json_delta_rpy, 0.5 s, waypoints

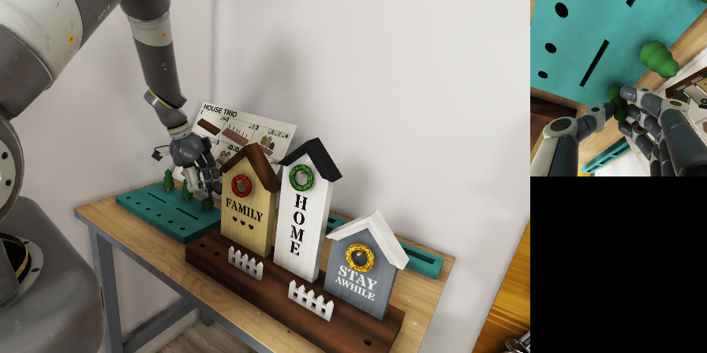R 608 355 84, 31 -20 -93, 78 62 13, 16, tips 0 -19 175, 30 11 176, 0 21 178, -30 11 176. Base. Camera 76 -340 492, 69 62 -38, 69 -72 8

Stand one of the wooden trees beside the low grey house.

{"arm": {"position": {"x": -4.0, "y": -2.8, "z": 27.4}, "rotation": {"roll": 0.1, "pitch": -0.1, "yaw": 2.5}, "grip": 0.01, "thumb": {"thumb_x": 0.0, "thumb_y": 5.4, "thumb_z": -2.0}, "index": {"index_x": 0.0, "index_y": -0.4, "index_z": -0.2}, "middle": {"middle_x": 0.0, "middle_y": -8.2, "middle_z": -2.8}, "ring": {"ring_x": 0.0, "ring_y": -0.4, "ring_z": -0.2}}, "base": {"forward": 0.2, "left": 0.0, "turn_left": 0.0}}
